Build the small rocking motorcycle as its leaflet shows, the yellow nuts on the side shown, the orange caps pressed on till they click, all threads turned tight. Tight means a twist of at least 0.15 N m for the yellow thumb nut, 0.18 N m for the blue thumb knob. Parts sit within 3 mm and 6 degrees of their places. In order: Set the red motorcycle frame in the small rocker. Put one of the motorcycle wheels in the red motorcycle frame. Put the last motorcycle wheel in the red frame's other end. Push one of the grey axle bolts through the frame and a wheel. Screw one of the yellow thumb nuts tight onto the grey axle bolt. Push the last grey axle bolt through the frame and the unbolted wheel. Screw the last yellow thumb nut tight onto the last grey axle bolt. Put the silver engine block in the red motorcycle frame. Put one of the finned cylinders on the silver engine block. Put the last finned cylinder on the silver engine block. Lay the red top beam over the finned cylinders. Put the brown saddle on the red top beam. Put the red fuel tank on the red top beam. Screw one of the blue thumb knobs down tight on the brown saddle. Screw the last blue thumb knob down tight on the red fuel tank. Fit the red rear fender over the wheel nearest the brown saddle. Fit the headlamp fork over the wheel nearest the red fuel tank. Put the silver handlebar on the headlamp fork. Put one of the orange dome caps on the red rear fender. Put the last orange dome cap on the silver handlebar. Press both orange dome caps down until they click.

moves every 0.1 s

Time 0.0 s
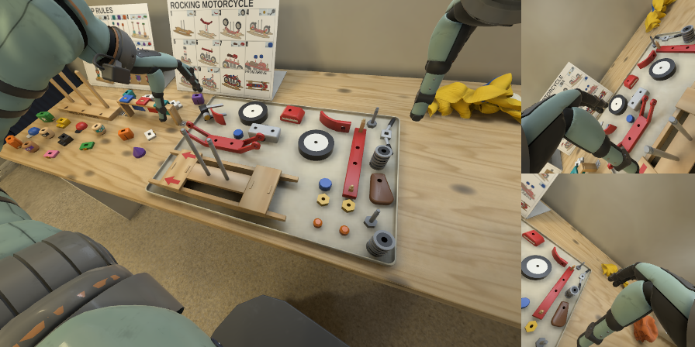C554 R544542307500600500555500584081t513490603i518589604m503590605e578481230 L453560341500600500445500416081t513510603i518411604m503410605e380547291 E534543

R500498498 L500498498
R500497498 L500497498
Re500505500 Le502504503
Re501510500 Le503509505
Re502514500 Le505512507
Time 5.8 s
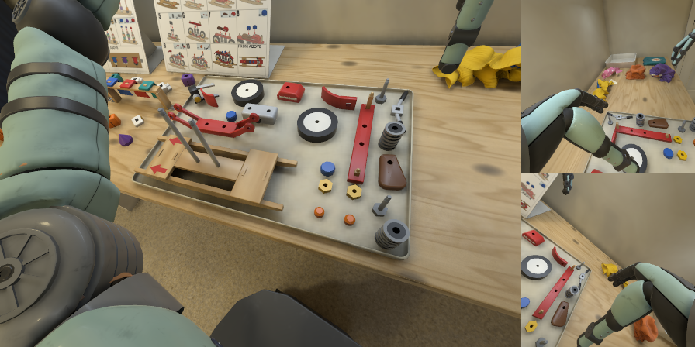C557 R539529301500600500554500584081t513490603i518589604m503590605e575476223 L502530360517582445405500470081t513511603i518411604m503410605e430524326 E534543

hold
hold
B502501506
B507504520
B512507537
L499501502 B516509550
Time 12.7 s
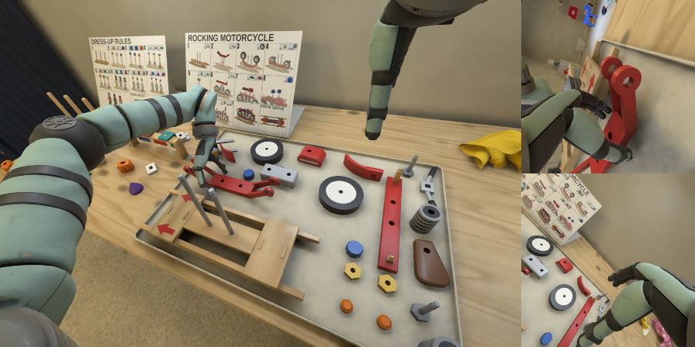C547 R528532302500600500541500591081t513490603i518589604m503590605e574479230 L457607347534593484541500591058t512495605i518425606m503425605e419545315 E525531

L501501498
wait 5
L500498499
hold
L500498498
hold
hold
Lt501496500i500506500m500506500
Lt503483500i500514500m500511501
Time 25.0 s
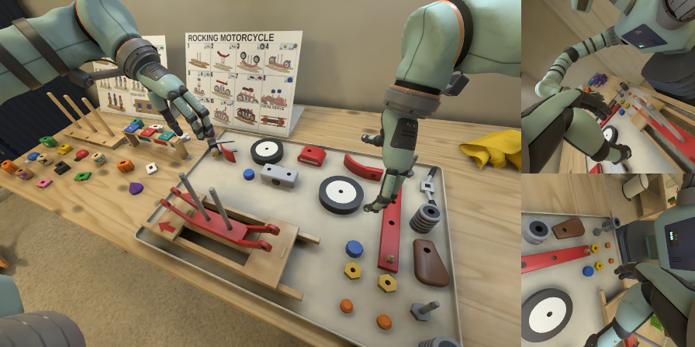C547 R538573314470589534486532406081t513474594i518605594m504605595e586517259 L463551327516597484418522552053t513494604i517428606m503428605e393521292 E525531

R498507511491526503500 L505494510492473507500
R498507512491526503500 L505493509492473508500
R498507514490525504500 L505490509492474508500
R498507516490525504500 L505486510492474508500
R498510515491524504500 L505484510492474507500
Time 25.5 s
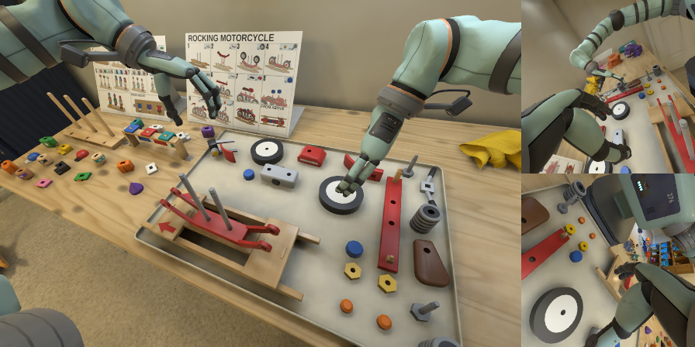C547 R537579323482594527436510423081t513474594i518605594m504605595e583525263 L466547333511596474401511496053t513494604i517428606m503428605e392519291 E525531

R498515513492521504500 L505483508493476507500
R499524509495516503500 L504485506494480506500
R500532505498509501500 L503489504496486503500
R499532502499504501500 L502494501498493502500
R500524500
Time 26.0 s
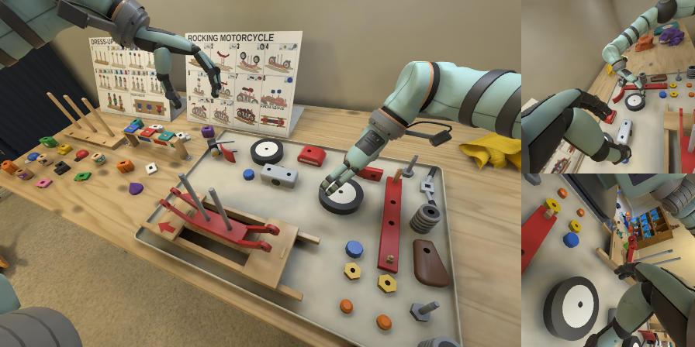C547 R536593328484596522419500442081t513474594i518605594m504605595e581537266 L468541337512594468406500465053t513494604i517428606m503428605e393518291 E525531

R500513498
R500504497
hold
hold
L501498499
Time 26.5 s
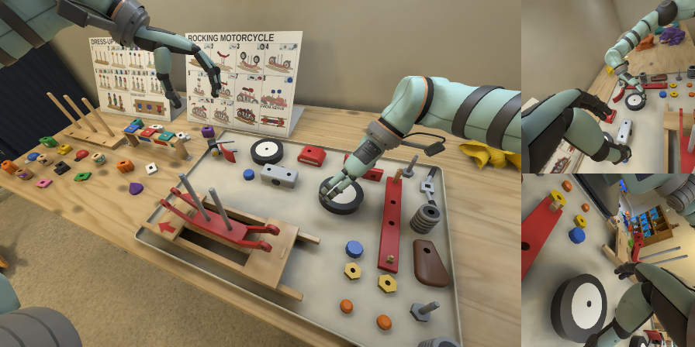C547 R536597328484596522419500442081t513474594i518605594m504605595e581539266 L468541337512594468406500465053t513494604i517428606m503428605e393518291 E525531

hold
hold
R500497497
hold
R501497497
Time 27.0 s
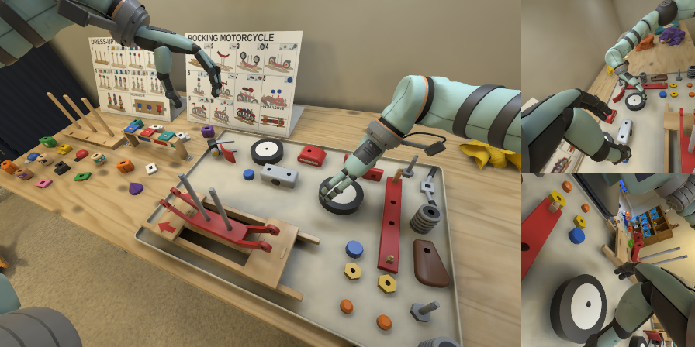C547 R536597328484596522419500442081t513474594i518605594m504605595e582539266 L468541337512594468406500465053t513494604i517428606m503428605e393518291 E525531

R501498498
hold
hold
R500502498
R500507498
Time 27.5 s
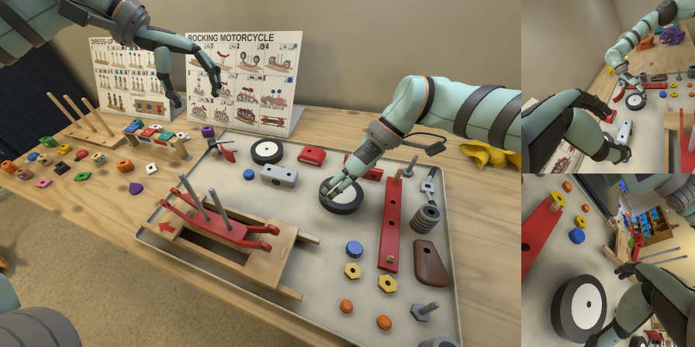C547 R536598328484596522419500442081t513474594i518605594m504605595e582539266 L468541337512594468406500465053t513494604i517428606m503428605e393518291 E525531

R501513499500500499500
R501518499
R501517499
R500514498
R500510497
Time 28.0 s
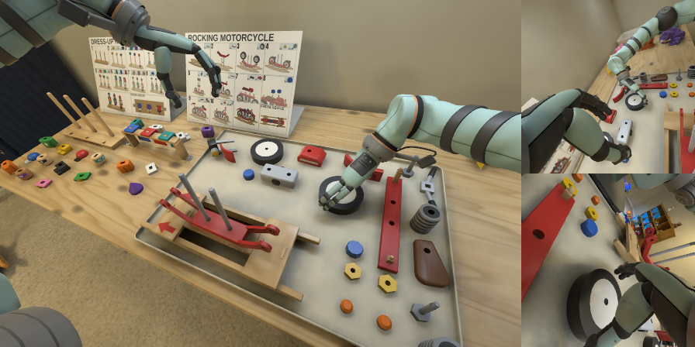C547 R536606328484596522419500442081t513474594i518605594m504605595e580544267 L468541337512594468406500465053t513494604i517428606m503428605e393518291 E525531

R501506498
hold
hold
hold
Rt500504503i500495504m500496503
Rt500505503i500494504
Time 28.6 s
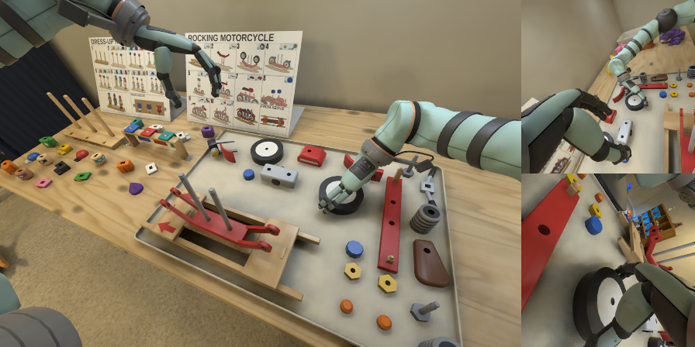C547 R536609328484596522419500442081t513475595i518604595m504604596e580546267 L468541337512594468406500465053t513494604i517428606m503428605e393518291 E525531

Ri500494504m500496503
Rt500503502i500493504m500496503
Rm500496503
Rt500501501i501500500m500495503
Rt500502501i500501499m500495503
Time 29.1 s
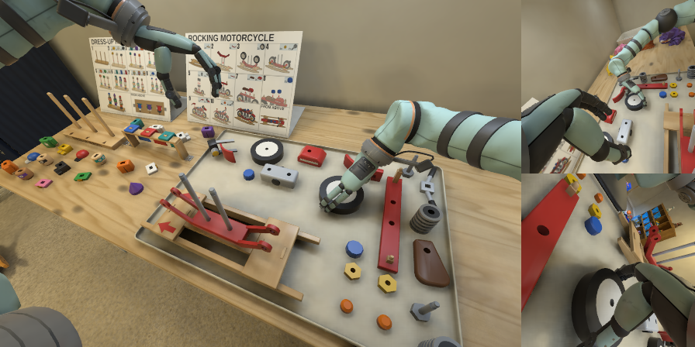C547 R536608328484596522419500442081t513480598i518597600m504597601e580546267 L468541337512594468406500465053t513494604i517428606m503428605e393518291 E525531

Rt500503502m500495503
R500499498t500504502m500498502
Rm500500499
Rt500504502m500501499
hold
Rt500502500i500498501m500497501
Rt501508502i500494502m500495501
Rt501513504i500491504m500493502
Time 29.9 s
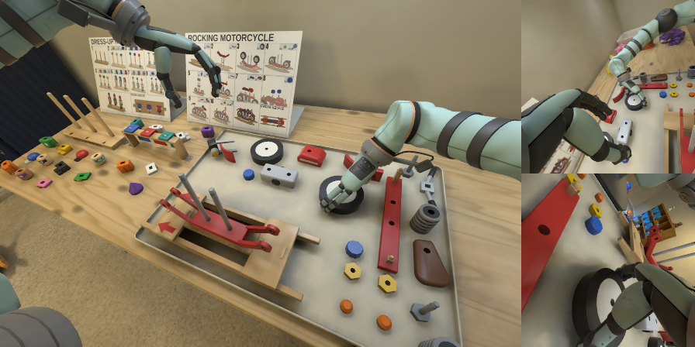C547 R536609328484596522419500442081t513486601i518596600m504595602e580546267 L468541337512594468406500465053t513494604i517428606m503428605e393518291 E525531

Rt500513504i500492503m500493502
Rt500512503
hold
Rt500512503m500493501
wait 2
R500496498
R500491498
R499481498500501500500
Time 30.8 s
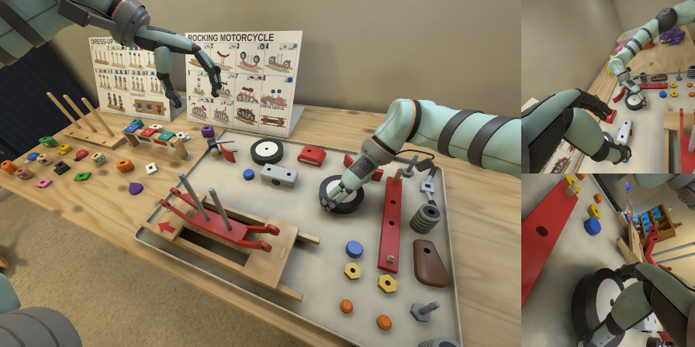C547 R536607328484596522419500442081t513487602i518594600m503594603e580545267 L468541337512594468406500465053t513494604i517428606m503428605e393517291 E525531

R498472496498502500500
R494461493493503499500
R489454490488506499500
R484452488483509499500
R481454485479510498500
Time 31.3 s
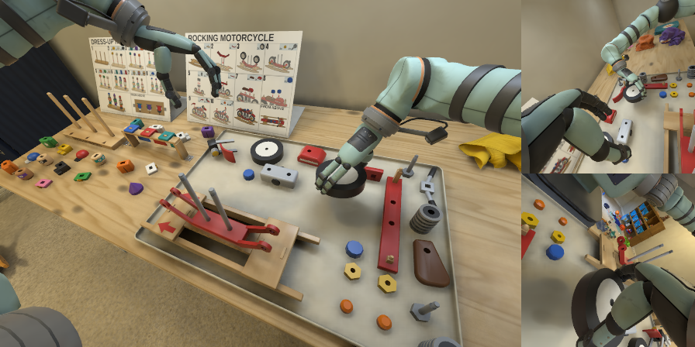C547 R531587324487599506413492451081t513487602i518595600m503594603e578534267 L468541337512594468406500465053t513494604i517428606m503428605e393518291 E525531

R479463484478511498500
R479473484477512498500
R479483483476512498500t498512502
R478491482475512498500
R479494482475512498500
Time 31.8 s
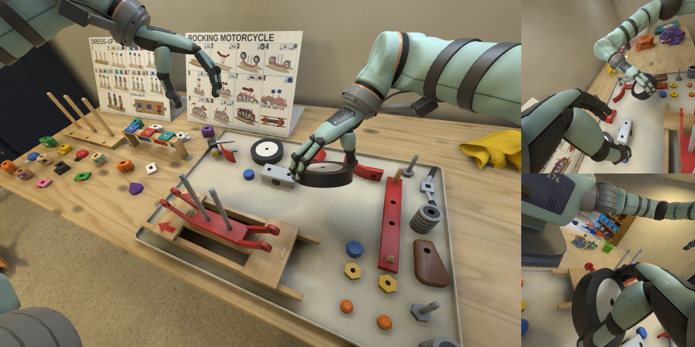C547 R519574315489593465404480478081t512488602i518595600m503595602e569531269 L468541337512594468406500465053t513494604i517428606m503428605e393517291 E525531

R479494482476512498500e492506502
R479494482476512498500
R479494481476513498500
R479495481476513498500
R480495482475513499500
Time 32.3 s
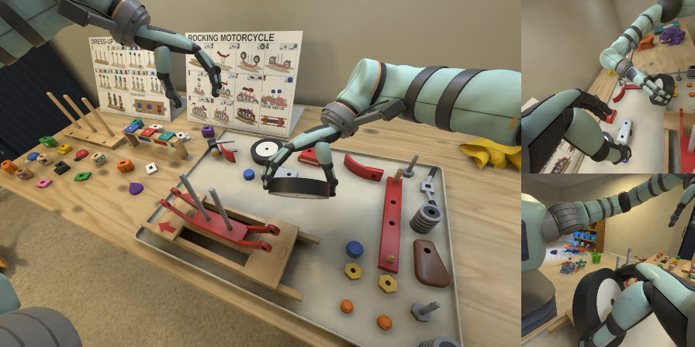C547 R507571305480568430402482511081t511489601i518595600m503595602e569533270 L468541337512594468406500465053t513494604i517428606m503428605e393518291 E525531

R480494482475513499500
R480495482476512498500t501510503m501491502
R481497482478512498500
R484500484481511498500
R490504489487507499500
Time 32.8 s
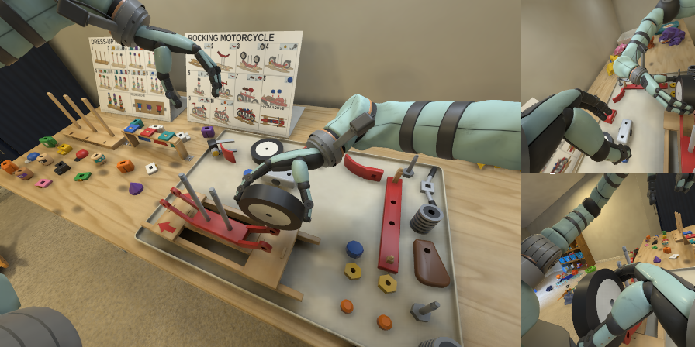C547 R495568295463534413408497538081t512487601i518594600m504594603e574535268 L468541337512594468406500465053t513494604i517428606m503428605e393518291 E525531

R494507492492504500500t501513503i499495502m501493501
R497507495
R500505498500501500500
hold
hold
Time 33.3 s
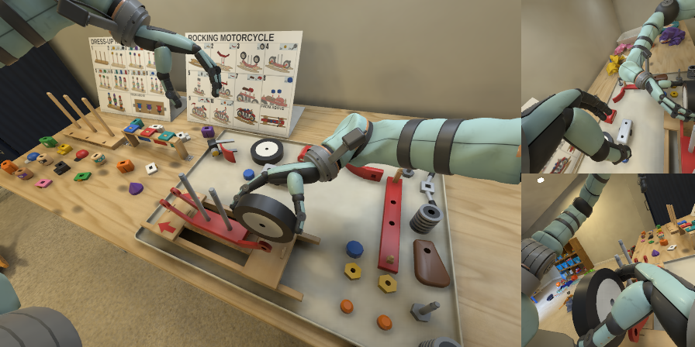C547 R494572294460527413409500542081t512488602i518595600m504595603e575537268 L468541337512594468406500465053t513494604i517428606m503428605e393518291 E525531

R500499498
hold
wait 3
R501498498499501500500
R501499498499502500500
R501500498499503501500
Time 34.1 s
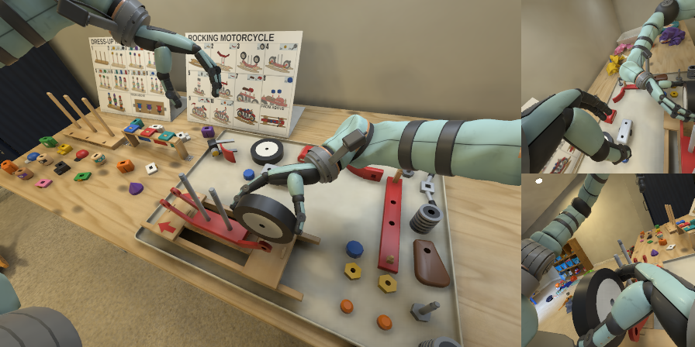C547 R493572294459527413410501543081t512488602i518595600m504595603e575537268 L468541337512594468406500465053t513494604i517428606m503428605e393518291 E525531

R501500498
R501501498
R500502499500501500500
R500503499
R500503498
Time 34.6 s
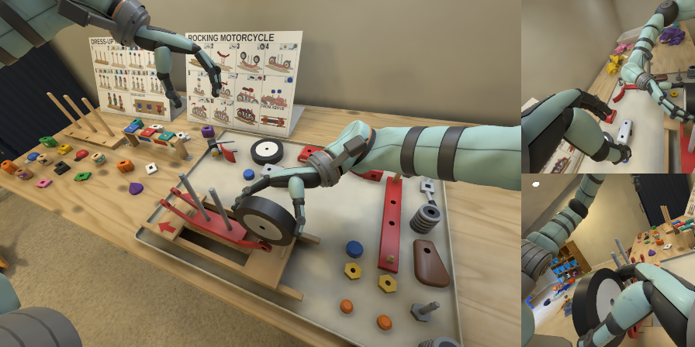C547 R493574294456526414411500545081t512488602i518595600m504595603e576539268 L468541337512594468406500465053t513494604i517428606m503428605e393518291 E525531

R501503498
R501503498
R500502498
R500501499
hold
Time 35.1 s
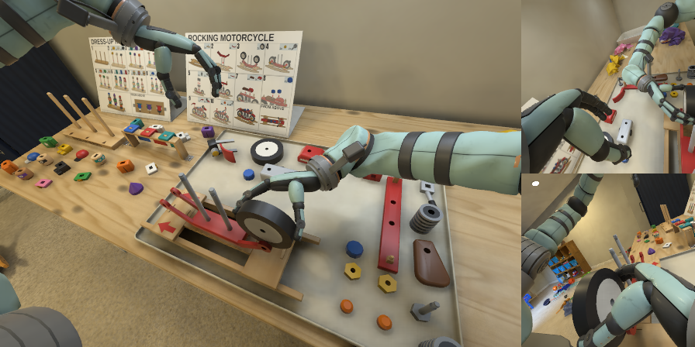C547 R493576294456526414411500545081t512488602i518595600m504595603e576540268 L468541337512594468406500465053t513494604i517428606m503428605e393517291 E525531

R501498498
hold
hold
R500501498t499509502i499496502m501493502
R500504498t499507502i499497501
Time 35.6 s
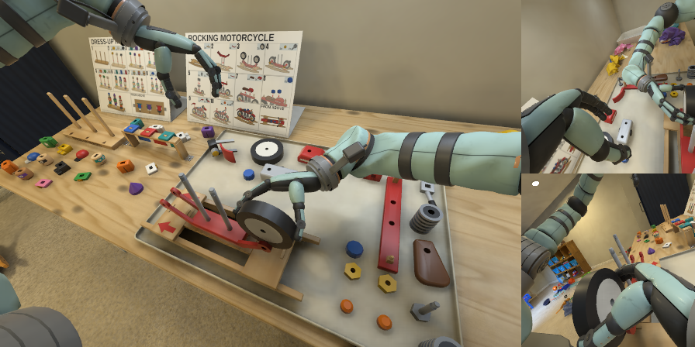C547 R493576294456526414411500545081t512488602i518595600m504595603e576540268 L468541337512594468406500465053t513494604i517428606m503428605e393518291 E525531

R501511499t499505501i499497501m501494501
R501518499i500497501m501494501
R500519498t500504501i500498501
R500517498
R500511498i499498501
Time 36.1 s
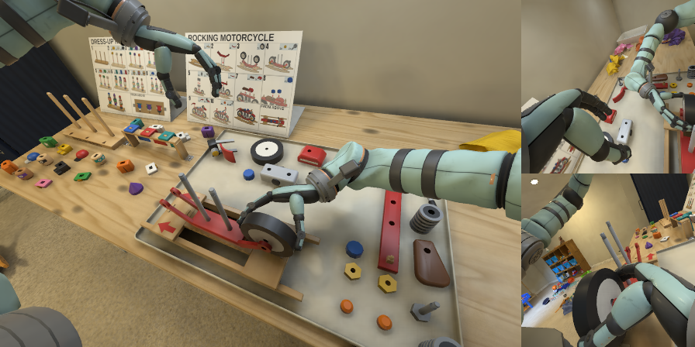C547 R494586294456525414411500545081t512488601i518596600m504595603e575547269 L468541337512594468406500465053t513494604i517428606m503428605e393517291 E525531

R500504498t501503501
Rm500495501
R501499498
Rt500504501i500499500
hold
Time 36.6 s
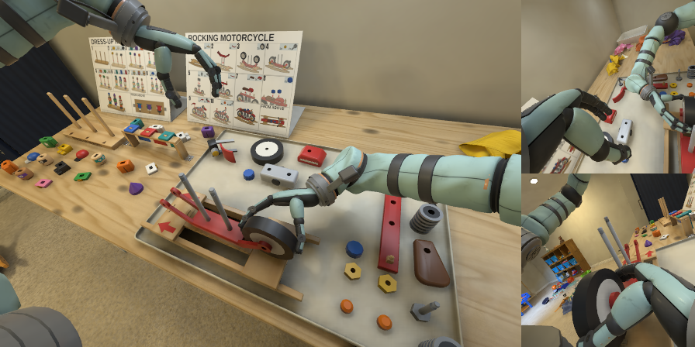C547 R493588294456526414411500545081t512487601i517596599m503595603e575548269 L468541337512594468406500465053t513494604i517428606m503428605e393517291 E525531

hold
R500498499
hold
R500499499
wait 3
Lt500504501i500493499m500497500
Lt500517499i500480495m500487498
